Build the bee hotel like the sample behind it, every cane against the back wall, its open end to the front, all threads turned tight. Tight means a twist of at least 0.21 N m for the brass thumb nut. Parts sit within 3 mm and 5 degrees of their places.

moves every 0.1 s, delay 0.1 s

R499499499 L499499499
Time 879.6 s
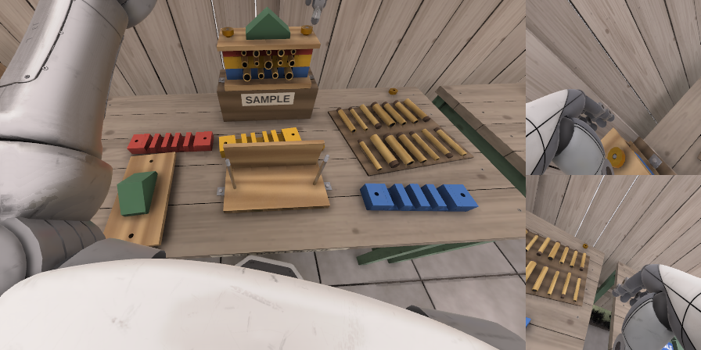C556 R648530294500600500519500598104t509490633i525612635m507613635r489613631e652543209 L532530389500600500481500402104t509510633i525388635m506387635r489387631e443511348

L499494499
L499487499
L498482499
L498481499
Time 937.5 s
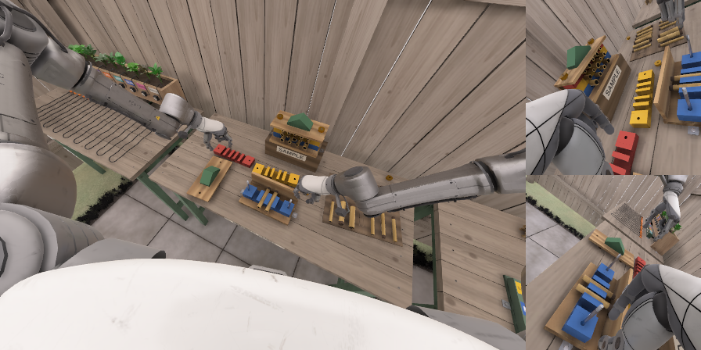C556 R542654330497600504413495550013t515530634i516571635m507547580r489543571e634555294 L453642386500600500404500470041t512489634i516409636m507453580r489457571e393525336

R562511486503496498500
R561515482503496498500
R559517479504496497500
R558518476504496497500
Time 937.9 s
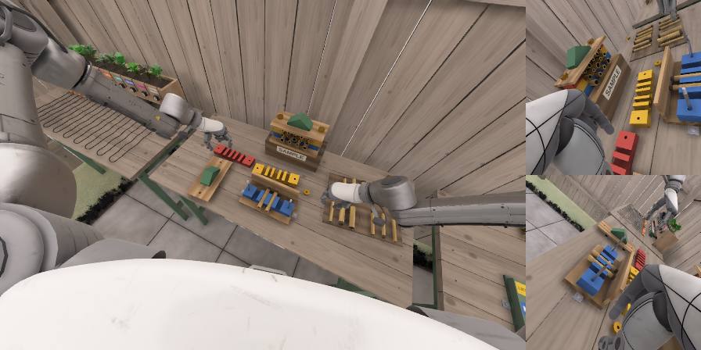C556 R568658325499600509410495544014t515530634i516572635m507547580r489543571e646554273 L453642386500600500404500470041t512489634i516409636m507453580r489457571e393525337

R555520476504496498500
R548528479503496498500
R537534484503497499500
R521533491
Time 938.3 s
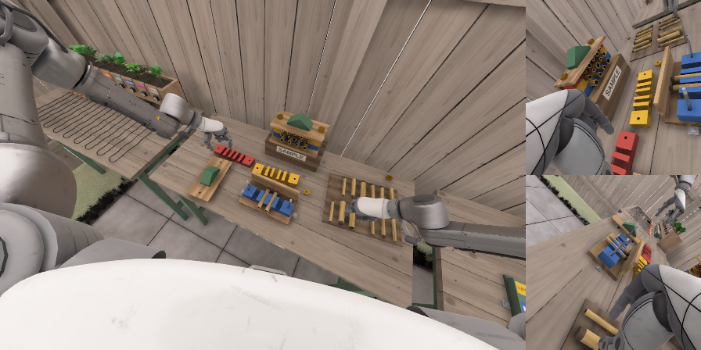C556 R590667316502599515408496539014t515530634i516572635m507547580r489543571e652559252 L453641387500600500404500470041t512489634i516409636m507453580r489457571e393525337

R508527496
R500516499500500499500
hold
hold
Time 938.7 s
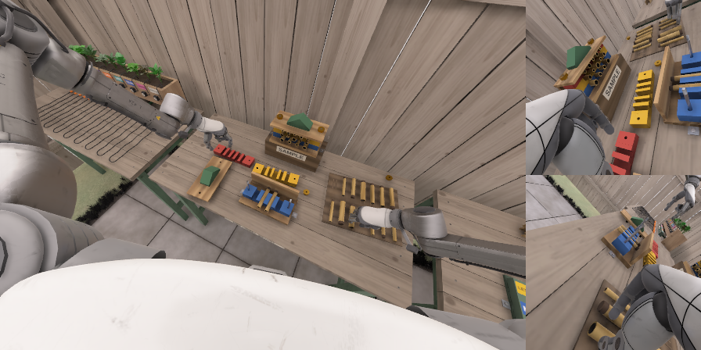C556 R596679314501599516407495537014t515530634i516572635m507547580r489543571e651569247 L453642387500600500404500470041t512489634i516409636m507453580r489457571e393525337

hold
hold
hold
R500499500
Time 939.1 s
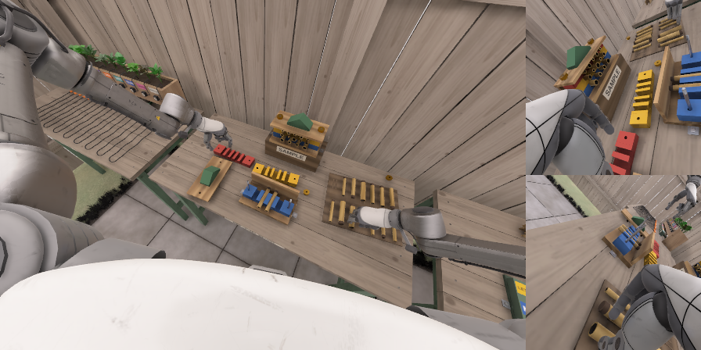C556 R596679314502599516407496537014t515530634i516572635m507547580r489543571e652569248 L453642387500600500404500470041t512489634i516409636m507453580r489457571e393525337

R499499500
hold
hold
hold
R499507499
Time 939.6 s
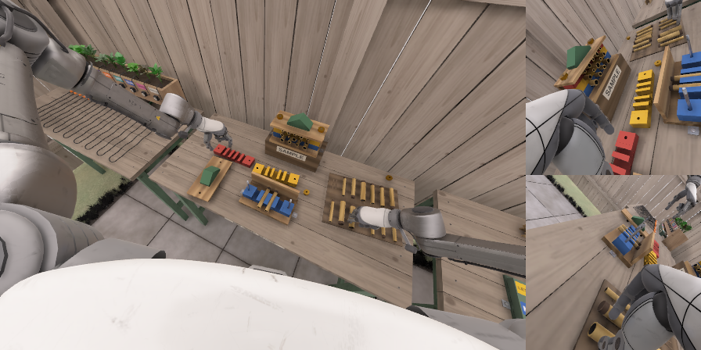C556 R596679314502599516407496537014t515530634i516572635m507547580r489543571e652569248 L453642387500600500404500470041t512489634i516409636m507453580r489457571e394525337

R499514498501500499500
R498518498
R499516499
R499510498
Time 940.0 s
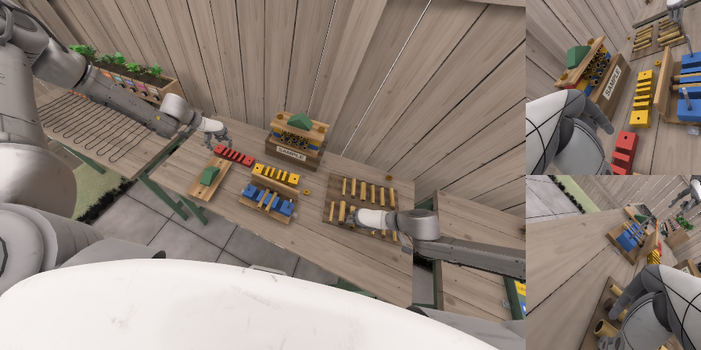C556 R596684314503599517407496537014t515530634i516572635m507547580r489543571e651573248 L453642387500600500404500470041t512489634i516409636m507453580r489457571e393525337

R499503499
hold
Rt500501500i500499500
Rt501504500i500496500
hold
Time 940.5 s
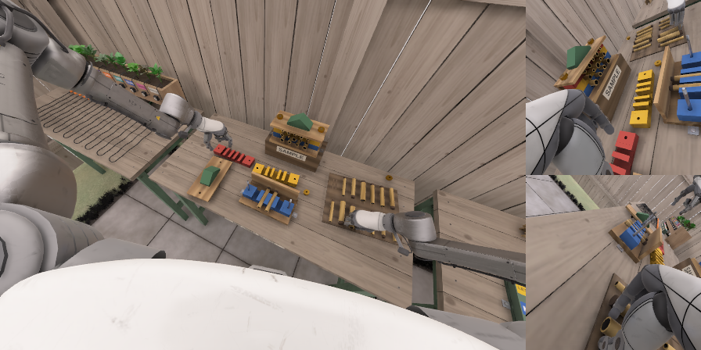C556 R595687314503599517407496537014t515530634i516572635m507547580r489543571e650576247 L453642387500600500404500470041t512489634i516409636m507453580r489457571e394525337

Rt501504500i500496500
Rt500503500i500495500
Ri500496499
Rt501510497i502489496m500500498r500500498
